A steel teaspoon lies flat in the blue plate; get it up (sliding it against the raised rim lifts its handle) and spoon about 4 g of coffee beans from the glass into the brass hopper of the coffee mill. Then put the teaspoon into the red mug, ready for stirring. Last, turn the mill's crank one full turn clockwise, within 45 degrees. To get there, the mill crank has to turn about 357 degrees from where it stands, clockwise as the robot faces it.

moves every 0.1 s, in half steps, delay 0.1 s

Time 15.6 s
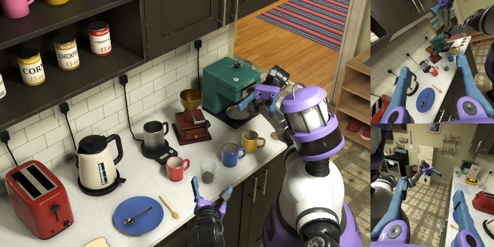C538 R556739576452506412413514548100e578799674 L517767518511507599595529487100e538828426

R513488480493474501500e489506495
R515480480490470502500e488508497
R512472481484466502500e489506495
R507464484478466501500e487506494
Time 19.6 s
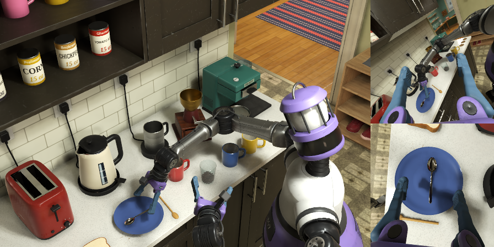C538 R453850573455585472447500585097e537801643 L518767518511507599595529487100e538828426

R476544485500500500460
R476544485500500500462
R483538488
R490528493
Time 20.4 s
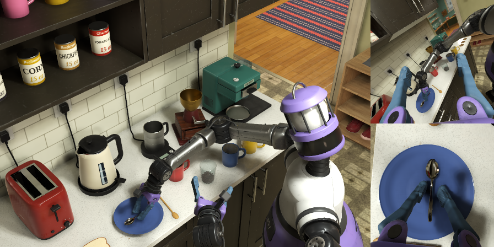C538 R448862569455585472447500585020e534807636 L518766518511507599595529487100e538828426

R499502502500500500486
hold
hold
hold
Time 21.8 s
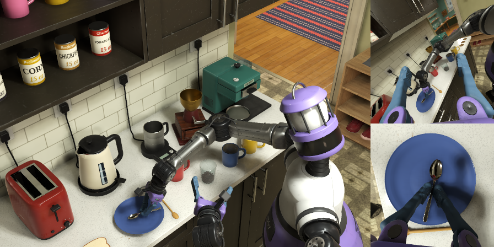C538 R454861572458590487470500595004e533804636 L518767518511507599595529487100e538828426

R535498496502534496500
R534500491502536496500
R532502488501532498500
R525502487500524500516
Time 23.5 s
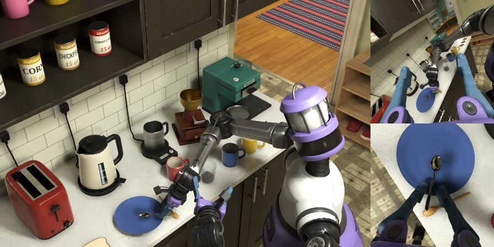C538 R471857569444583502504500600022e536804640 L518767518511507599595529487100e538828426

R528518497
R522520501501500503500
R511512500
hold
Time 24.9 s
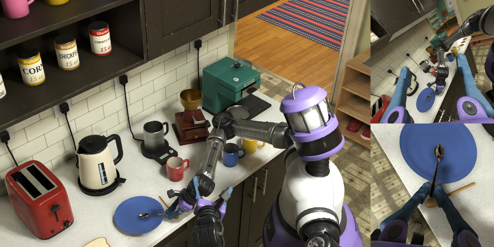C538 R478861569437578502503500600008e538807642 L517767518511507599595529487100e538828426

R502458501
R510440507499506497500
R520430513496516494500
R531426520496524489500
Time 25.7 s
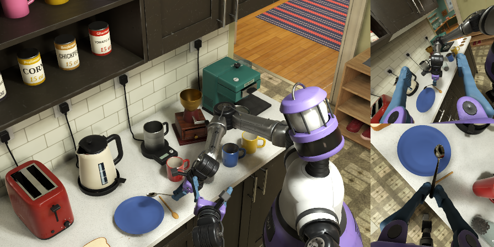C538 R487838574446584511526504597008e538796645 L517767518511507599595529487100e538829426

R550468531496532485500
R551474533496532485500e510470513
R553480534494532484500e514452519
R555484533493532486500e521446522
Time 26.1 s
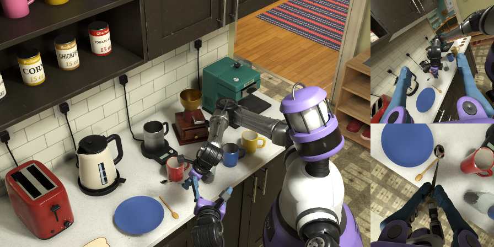C538 R498830581459589519548503588008e540791648 L517766518511507599595529487100e538828426

R555486533494532484500e525448524
R554486532494532484500e527450523
R555486533494534484500e529464524
R555486533496532485500e528482525
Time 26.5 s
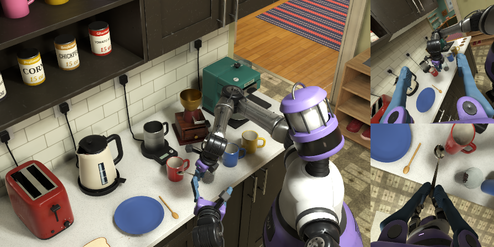C538 R510827588474594522568502573008e545780654 L517767518511507599595529487100e538828426

R555488533496532485500e531482524
R554488532494532484500e538476528
R552488531493530486500
R542488525496524489500
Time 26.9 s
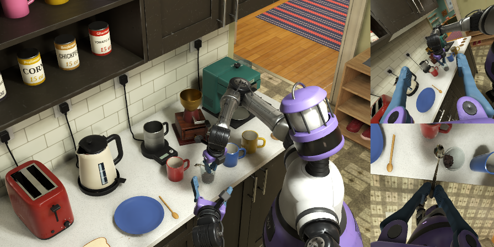C538 R522824596490597522584496555008e553775659 L517767518511507599595529487100e538828426

R530492517497516492500
R514496508500508496500
R504500502
hold
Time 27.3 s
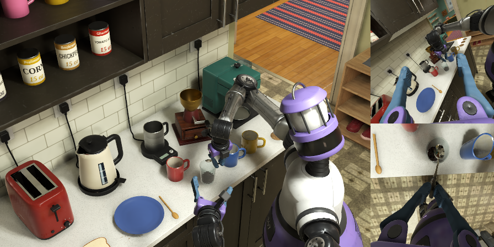C538 R529822600498598520590493543008e558775663 L518767518511507599595529487100e538828426

hold
R498496505485502494500
R496492509473502488500
R494492513469500486500
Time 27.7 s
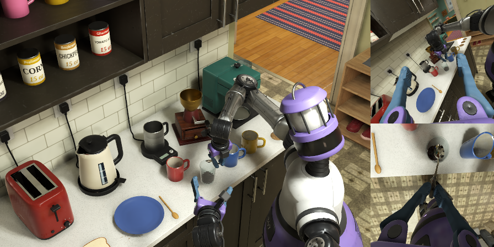C538 R529822600501599516590492543008e560776665 L517767518511507599595529487100e538828426

R494494513469500486500
R493494512469502486500
R494500515467502486500
R493508516466500487500
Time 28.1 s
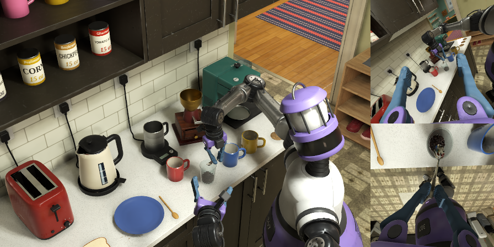C538 R528821603512599492589493544008e569780670 L517767518511507599595529487100e538828426

R491516520468500488500
R490526522471500487500
R490534522473500488500
R492536518482500492500
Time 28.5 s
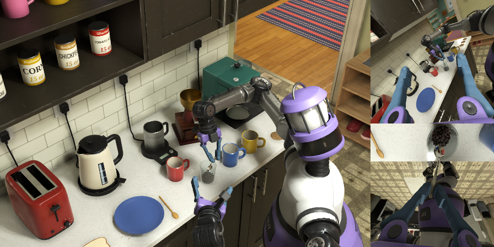C538 R526824607521592468589495546008e576785674 L518767518511507599595529487100e538828426

R494534513491500496500
R497532507
R498530505e504502502
R499528506507500503500e500498500
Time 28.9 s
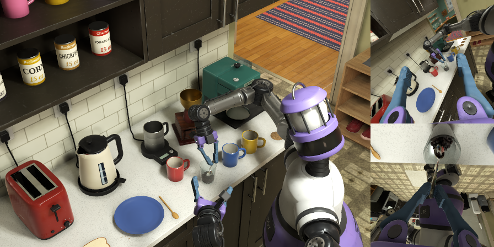C538 R525832610525588459589496546008e579788674 L517767518511507599595529487100e538828426

R498526504516500507500e496498498
R501518498526500511500e491498496
R502510496531500514500e484492493
R504502491533500514500
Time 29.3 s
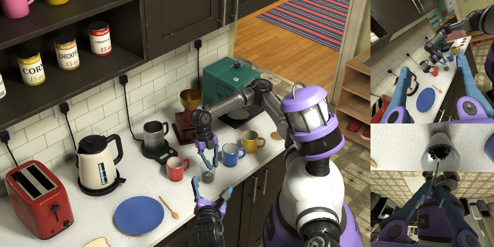C538 R525837611521593469589495546008e578788674 L517767518511507599595529487100e538828426

R506496485532500512500
R508496482532500512500
R509498480533500514500
R509500480533500514500
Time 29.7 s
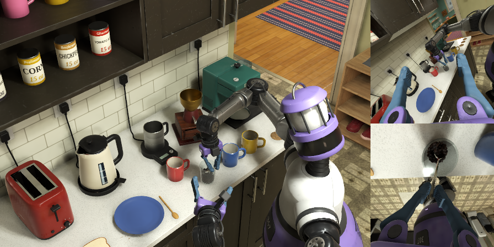C538 R526837608511599494589493544007e572785672 L518767518511507599595529487100e538828426

R508502482531500514500
R507504484531500514500
R506506485531500514500
R505510485533500514500e439482456
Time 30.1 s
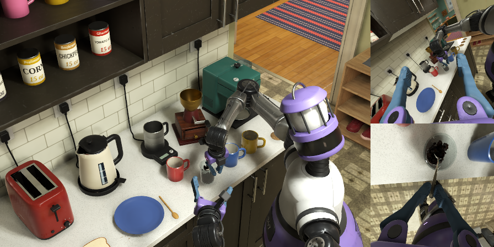C538 R528838604500598518590492542007e561783666 L518767518511507599595529487100e538828426

R505512483534500513500e434472447
R507512484532500512500e435470439
R506514487531500514500e438470432
R504518491533500514500e439472425
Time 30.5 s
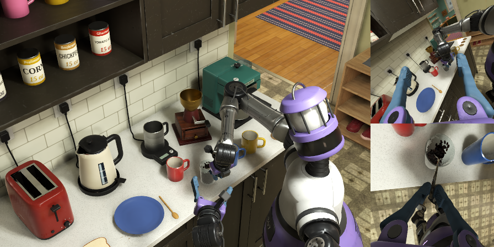C538 R529840600490590542591491540007e547778655 L517767518511507599595529487100e538828426

R504520491533500514500e441476420
R503518493531500514500e447478411
R503516493532500512500e451480407
R502512495532500512500e458484407
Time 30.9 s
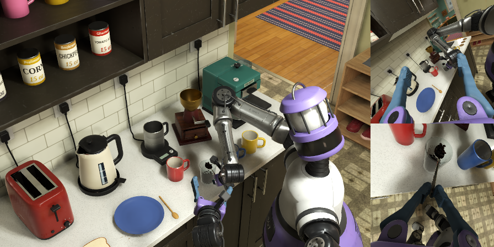C538 R530844598481575563592492538007e534773637 L517767518511507599595529487100e538828426

R502510496531500514500e466486404
R502506496529500513500e473486407
R501504498524498510500e482490420
R501502498513500506500
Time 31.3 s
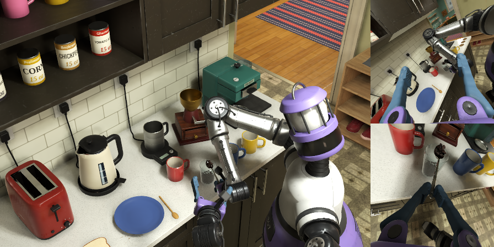C538 R530847597474555579593492536007e526769616 L517767518511507599595529487100e538828426

R500500500504500502500
hold
hold
hold
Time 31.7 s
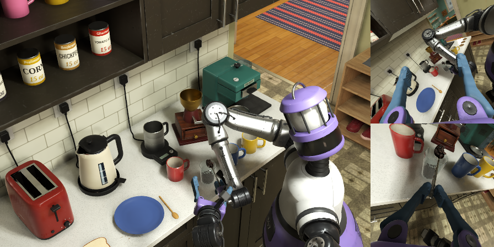C538 R530847597472549582593492536007e525769610 L517767518511507599595529487100e538828426

hold
hold
R499492508500502500500e505476498
R494482519500504500500e511462514
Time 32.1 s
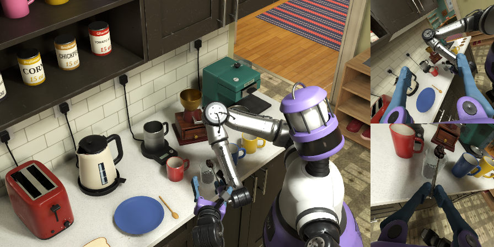C538 R530847597472550582593492536007e525769610 L517767518511507599595529487100e538828426

R491468531498504499500e520460539
R488458543496506498500e531456559
R482446556496508498500
R477436567496510498500
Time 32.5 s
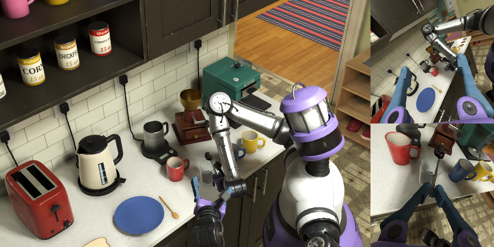C538 R528840604476551582594492533007e529760618 L517767518511507599595529487100e538828426

R474434574496512498500
R474436578496512498500
R473440582496512500500
R471446586496512500500
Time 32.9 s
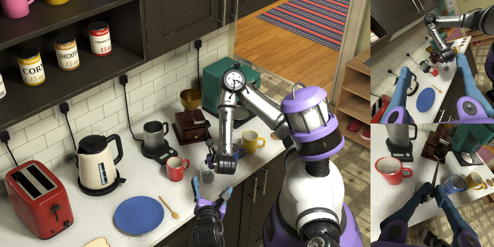C538 R523826620484555582597492525007e545749639 L517767518511507599595529487100e538828426

R470450587498514499500e569490561
R468454589498514499500e562496549
R467458590498514499500e555504544
R468462593498514499500e548508536
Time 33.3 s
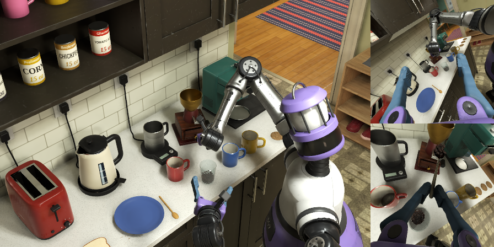C538 R516815639493558581599492515007e561747654 L518767518511507599595529487100e538828426

R469470596497512501500e541512531
R470478594496510500500e535528535
R473488591496506500500e528552541
R476496585495504502500e524562541
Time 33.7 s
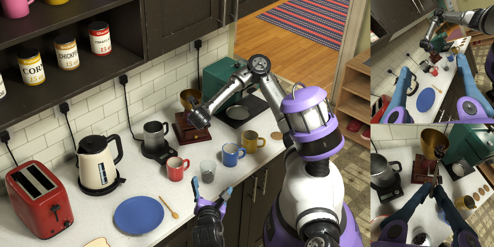C538 R510808660501562579600492505007e571751662 L518767518511507599595529487100e538828426

R481498573490504507500e524556535
R486496553487504514500e527544527
R490492528484504521500e532532523
R493488510482504527500
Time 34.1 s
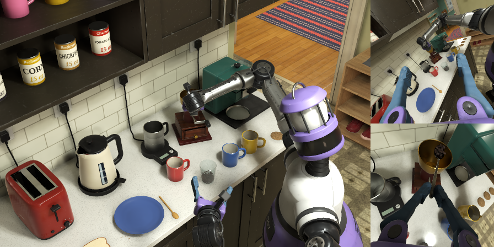C538 R505807676500568573600497502007e578763670 L517767518511507599595529487100e538828426

R495486502480504531500
R496486500480504531500
R496486500480504531500
R496486500480504531500
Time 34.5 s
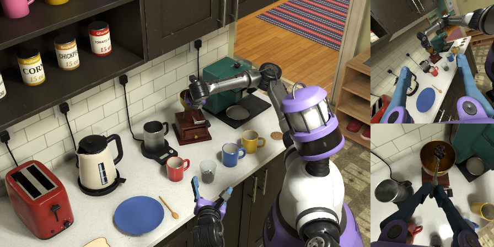C538 R504804678486577562598519498007e585769674 L518767518511507599595529487100e538828426

R496484500480506531500
R497486503481508529500
R496486505481510529500
R496486505479512528500
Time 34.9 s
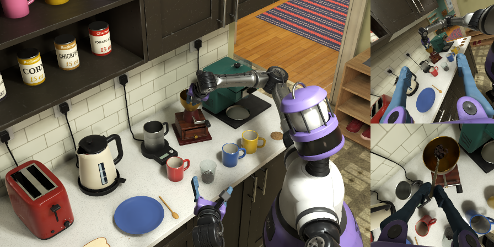C538 R503801678470581551591541489007e593775677 L518767518511507599595529487100e538828426

R498484505480514526500
R497484507480514526500
R497486507480514526500
R497486507482516527500
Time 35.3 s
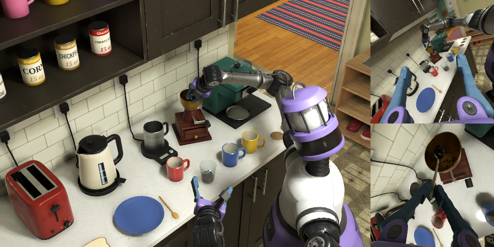C538 R503798679458580542579555473007e598780678 L517767518511507599595529487100e538828426

R497484507482516527500
R497484507480514526500
R497484507480514526500
R496484509482514527500
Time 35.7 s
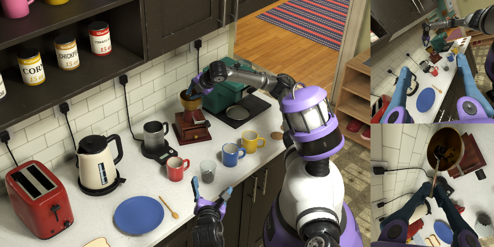C538 R502794681446577536562564455007e602785678 L517767518511507599595529487100e538828426

R495486507482514525500
R498488505484512521500
R498492504490506513500
hold
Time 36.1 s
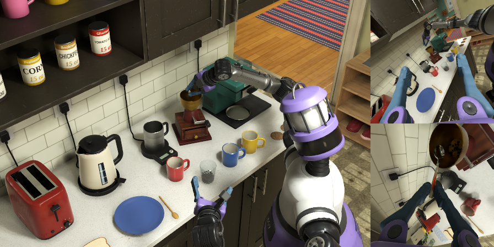C538 R501791683436570532544567440007e606790678 L517767518511507599595529487100e538828426

hold
hold
hold
R505484483500492489500
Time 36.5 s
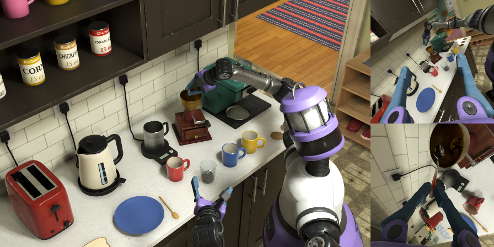C538 R501791683435569531542567439007e606790678 L517767518511507599595529487100e538828426

R511470465501482478500
R514470454503476473500
R515478450503476473500
R515488445501476472500
